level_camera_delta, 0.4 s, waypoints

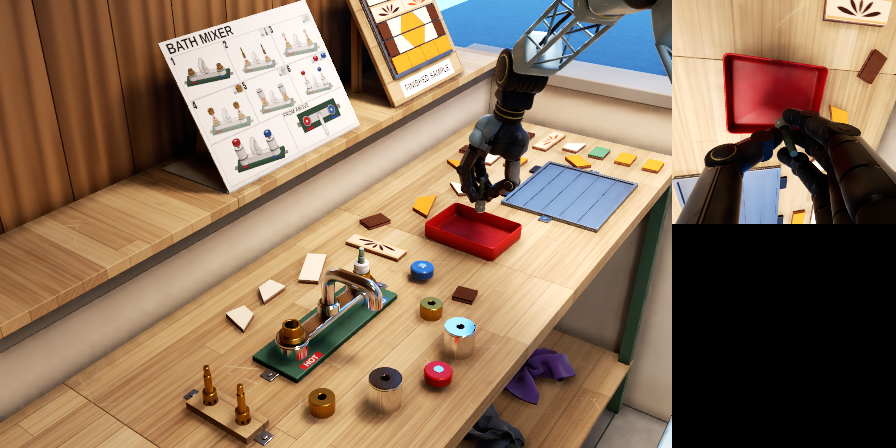R 305 717 1413, -16 98 12, -79 -20 58, 8, tips 0 -13 175, 30 6 176, 0 18 178, -30 2 176. Camera 820, -1 49 87, 100 2 0

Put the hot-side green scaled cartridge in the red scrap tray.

R500529500500500500492t500505498i500501500m500491497r500500500
